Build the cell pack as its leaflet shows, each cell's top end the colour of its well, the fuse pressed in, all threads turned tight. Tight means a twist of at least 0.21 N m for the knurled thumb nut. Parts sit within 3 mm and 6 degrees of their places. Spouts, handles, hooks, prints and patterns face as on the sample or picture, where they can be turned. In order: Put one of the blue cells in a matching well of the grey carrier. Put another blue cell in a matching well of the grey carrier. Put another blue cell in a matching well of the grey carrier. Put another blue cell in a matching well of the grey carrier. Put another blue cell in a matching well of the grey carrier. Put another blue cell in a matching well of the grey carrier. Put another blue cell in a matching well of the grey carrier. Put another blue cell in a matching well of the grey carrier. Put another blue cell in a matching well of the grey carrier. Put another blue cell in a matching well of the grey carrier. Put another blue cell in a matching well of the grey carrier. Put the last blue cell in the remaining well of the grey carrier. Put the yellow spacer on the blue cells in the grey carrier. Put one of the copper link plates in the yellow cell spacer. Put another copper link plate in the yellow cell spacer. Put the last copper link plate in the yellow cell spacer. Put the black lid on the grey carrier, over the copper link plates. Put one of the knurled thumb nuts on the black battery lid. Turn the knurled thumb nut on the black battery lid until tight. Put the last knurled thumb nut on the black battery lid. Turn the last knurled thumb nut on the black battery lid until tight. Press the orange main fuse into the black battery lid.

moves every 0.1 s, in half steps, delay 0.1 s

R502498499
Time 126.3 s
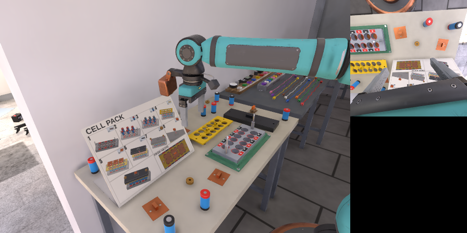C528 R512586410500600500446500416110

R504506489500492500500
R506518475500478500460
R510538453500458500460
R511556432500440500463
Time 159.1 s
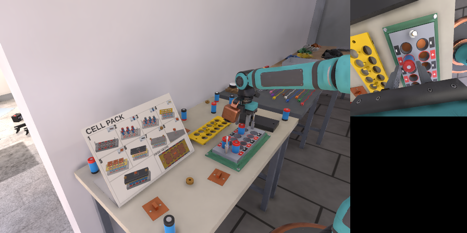C528 R576630469500600500573500432040

R480436568
R470460602
R464478622
R464486627
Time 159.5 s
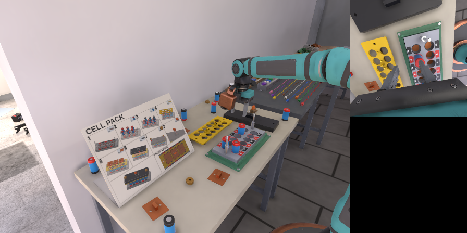C528 R572619484500600500573500432052

R464490627
R464494627
R463498625
R463500625
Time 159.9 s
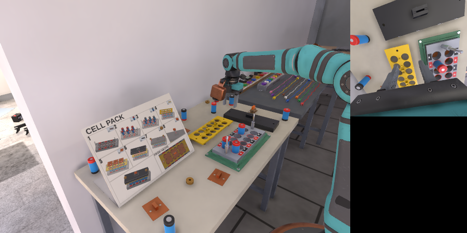C528 R566618503500600499573500432052

R463502625
R463504625
R465508624
R466518621
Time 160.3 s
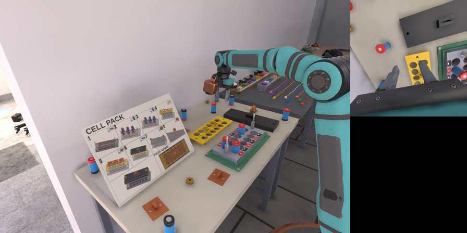C528 R560619525500600499573500432052

R467528614
R473538591
R481540561
R491530531
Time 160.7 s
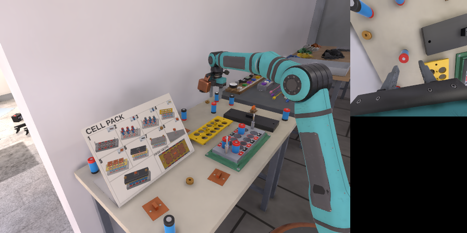C528 R555626545500600499573500432052

R496516511
hold
hold
hold
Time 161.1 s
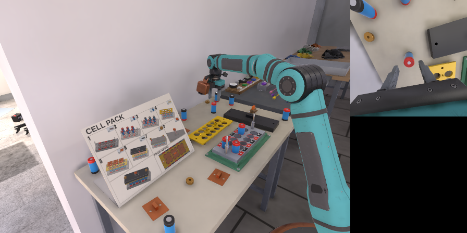C528 R554628547500600500573500432052

R500514496
R499534494
R499548494
R500550496
R501538497
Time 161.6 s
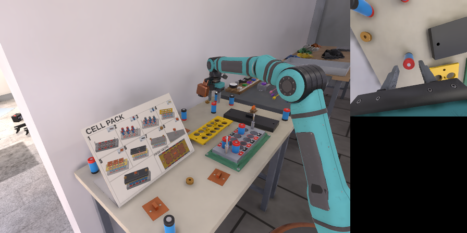C528 R554634546500600500573500432052

R501526497
R501512497
hold
hold
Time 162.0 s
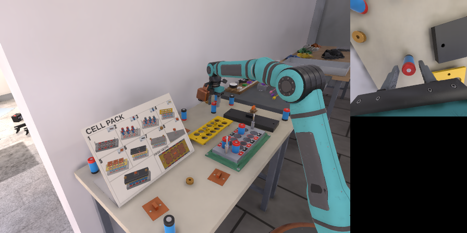C528 R554639546500600500573500432052

R501496497500500500460
R501496497500500500460
R501496497500500500460
R501498497500500500468
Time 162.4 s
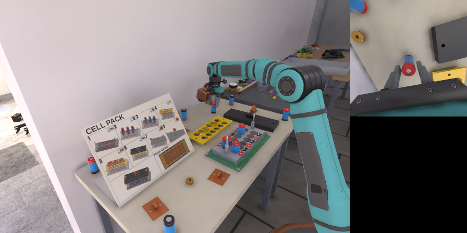C528 R554639546500600500573500432032

hold
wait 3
R500472496
R503446492
R507408479
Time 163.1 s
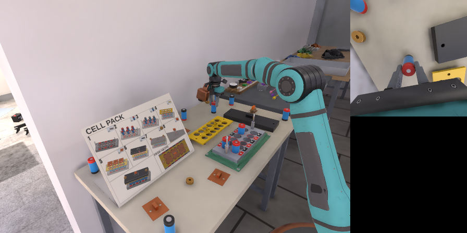C528 R554636546500600500573500432031

R515388462
R523384438
R532394415
R539416394
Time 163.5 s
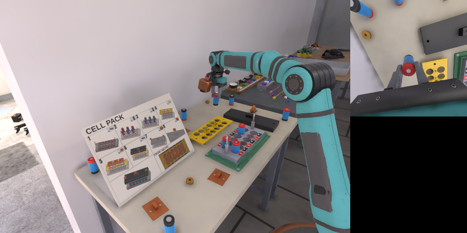C528 R557618537500600500573500432031

R545434382
R546454372
R547466370
R548480367
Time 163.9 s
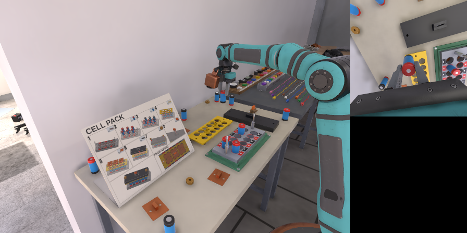C528 R565609517500600500573500432031

R550486366
R550492366
R550494366
R550496366
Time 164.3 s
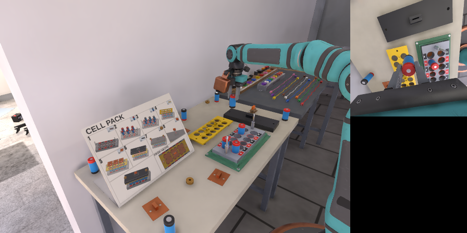C528 R573608494500600500573500432031

R550498366
R550506366
R548518372
R541546388
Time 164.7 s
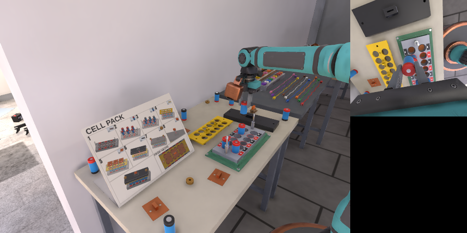C528 R581609472500600500573500432031

R533568413
R520574446
R509562473
R504536489
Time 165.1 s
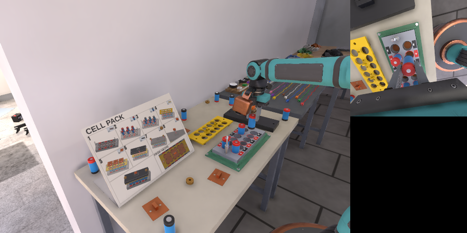C528 R585621460500600500573500432031

hold
hold
hold
hold
R500514500
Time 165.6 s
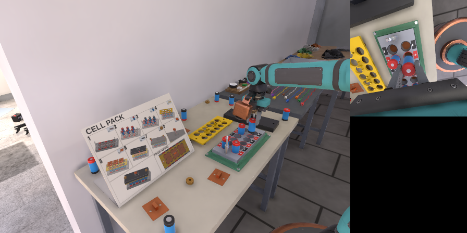C528 R585623460500600500573500432031

R500530500
R502540499
R502536499
R502528499
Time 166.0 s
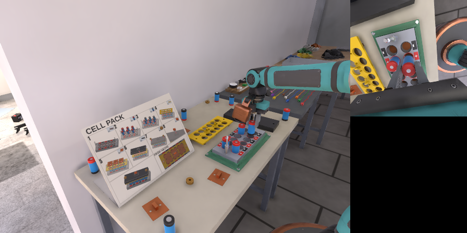C528 R585628460500600500573500432031

R502526499
R501526497
R501524497
hold
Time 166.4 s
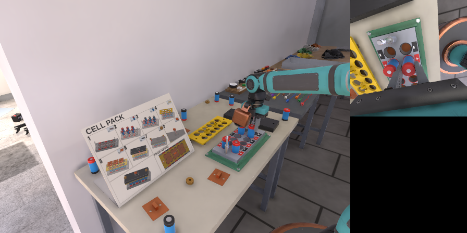C528 R585634460500600500573500432031

R501506497
hold
hold
hold
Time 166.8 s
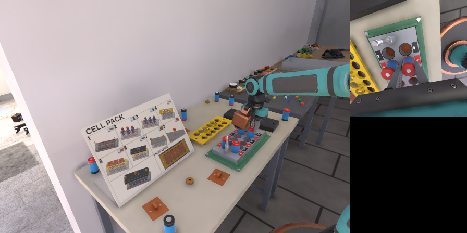C528 R585635460500600500573500432031

R502498499500500500510
R502498499500500500509
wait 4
R501494497
R501474497
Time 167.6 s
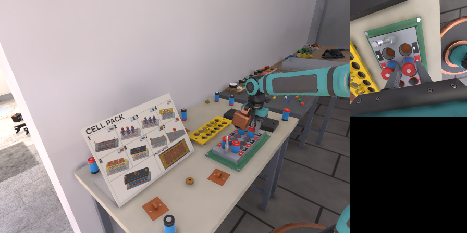C528 R585635460500600500573500432040

R502448499
R512416507
R528398522
R556406542
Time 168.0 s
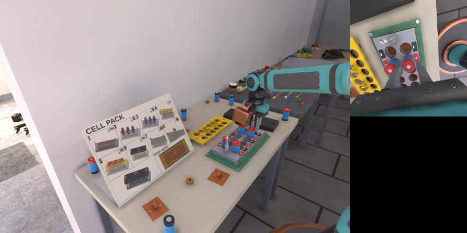C528 R586626461500600500573500432040

R582430562500500500512
R601460578
R609480585
R611494586
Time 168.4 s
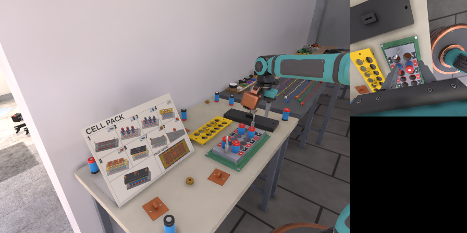C528 R599615472499600500574500432052

R611498586
R613500585
R614500587
R614504587
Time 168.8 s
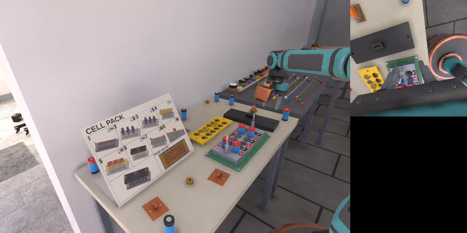C528 R618615486499600499574500432052

R612508587
R611514586
R610522584
R603538578
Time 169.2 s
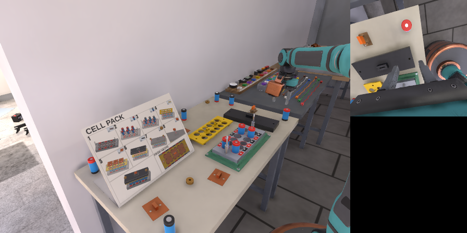C528 R637616501499600499573500432052

R593550570
R567556550
R540550527
R516534510
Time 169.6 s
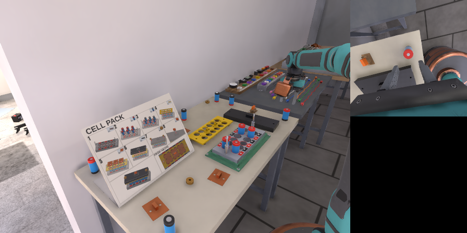C528 R652624512499600499573500432052

hold
hold
R501498497
hold
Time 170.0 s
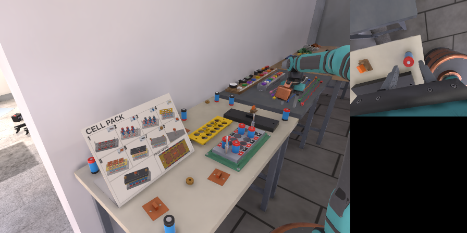C528 R653628513500600500573500432052

R501500497
R499516498
R498534496
R498548496
R501550497
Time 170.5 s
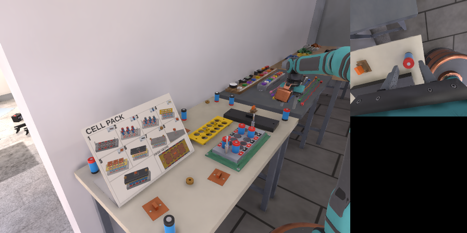C528 R652633513500600500573500432052

R501540497
R501528497
hold
hold
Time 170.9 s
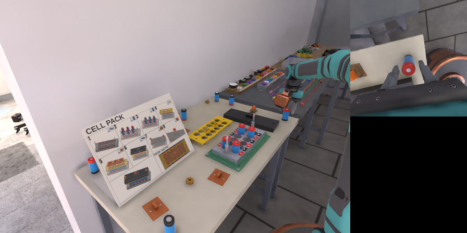C528 R653639513500600500573500432052

hold
R501498497502500499460
R501498497502500499460
R501498497500500500462
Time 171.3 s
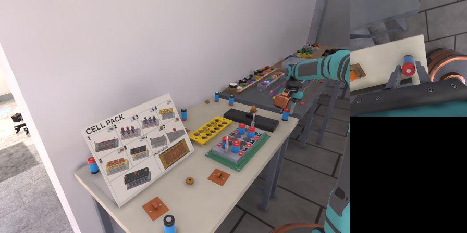C528 R653639513500600500573500432031

R499498498500500500500
hold
hold
hold
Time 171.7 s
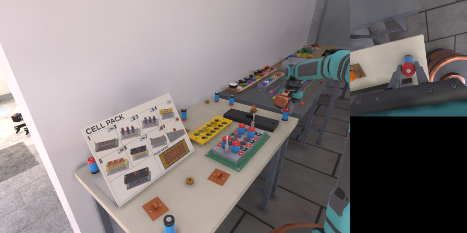C528 R652639513500600500573500432031

R500476496
R496450493
R482416482
R467398469
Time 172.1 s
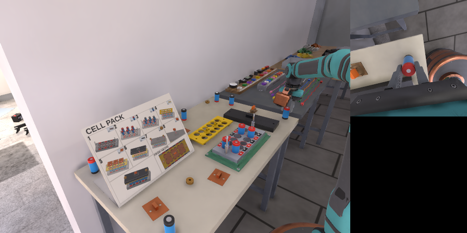C528 R652633512500600500573500432031

R445400451
R429412437
R414432424
R407448419
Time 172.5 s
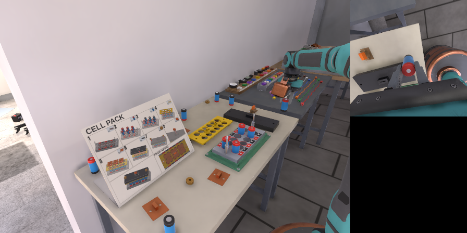C528 R640618503500600500573500432031

R402462414
R401472413
R400480411
R399486412
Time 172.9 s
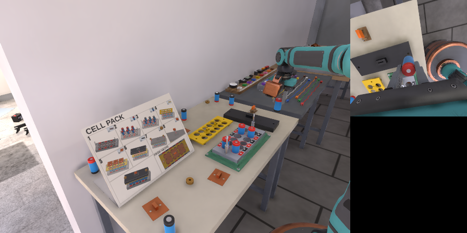C528 R624612489501600500573500432031

R398492410
R398496410
R398498410
R398502410
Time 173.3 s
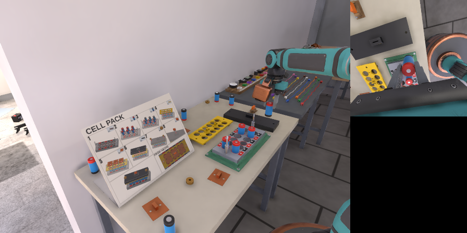C528 R608612476501600500573500432031

R396504411
R398506410
R398510410
R399518413
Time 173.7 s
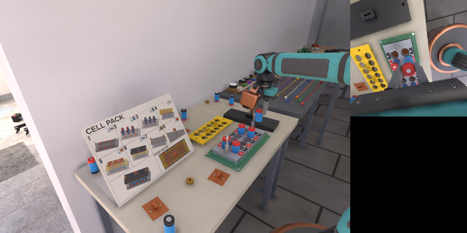C528 R591613461501600500573500432031

R404530418
R415540428
R441546449
R469546473
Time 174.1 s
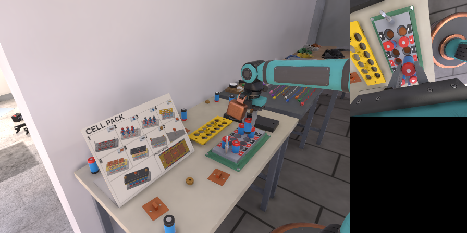C528 R573619447501600501573500432031

R490532489
hold
hold
hold
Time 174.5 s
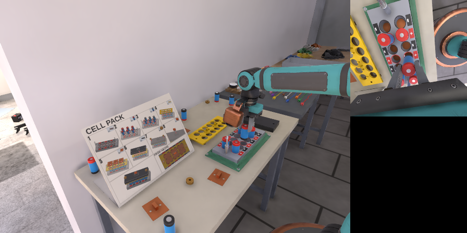C528 R572623446500600500573500432031

hold
hold
R502500499
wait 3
R500514500
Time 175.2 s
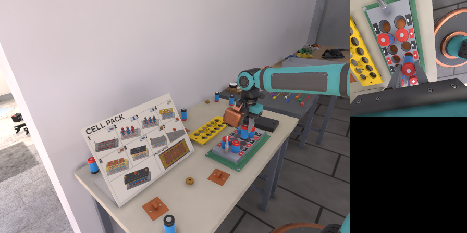C528 R572624446500600500573500432031

R500530500
R500538500
R502534499
R502528499
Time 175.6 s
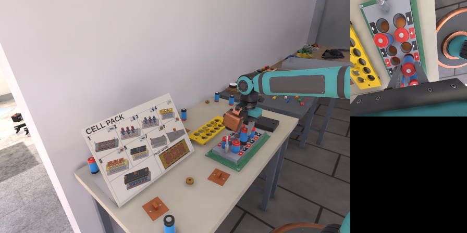C528 R572629447500600500573500432031

R502528499
R502528499
R502524499
R502514499
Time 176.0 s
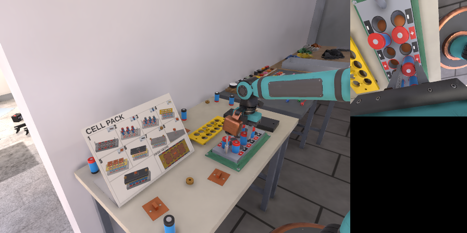C528 R572634447500600500573500432031

hold
hold
hold
R502498499500500500510
R502498499500500500509
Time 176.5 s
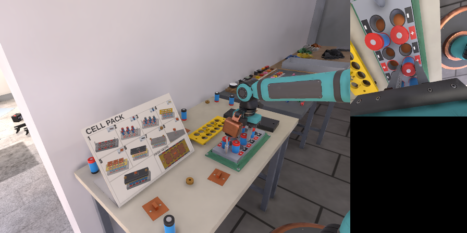C528 R572635447500600500573500432031

hold
hold
R501488497
R501468497
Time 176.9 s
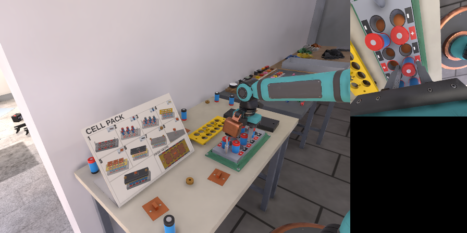C528 R572635447500600500573500432040

R497440499500504500500
R495416503500512500500
R480400514500528500500
R459396529500550500500
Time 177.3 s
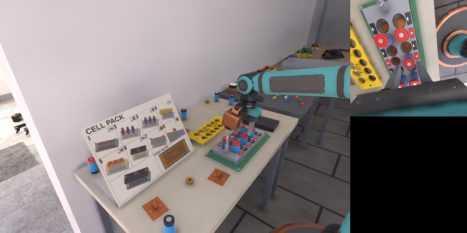C528 R571623447500600500569500428040

R434400543500568500500
R421404552500578500500
R416408557500580500500
R415408558500582500500
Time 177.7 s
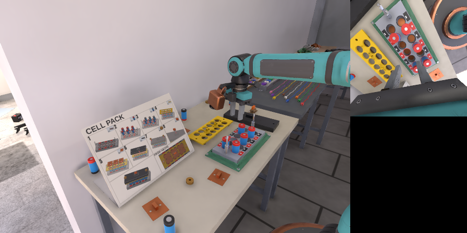C528 R559607456500600500534500406040

R415410558500582500500
R413412558500582500500
R413414558503580501500
R411414559503580501500
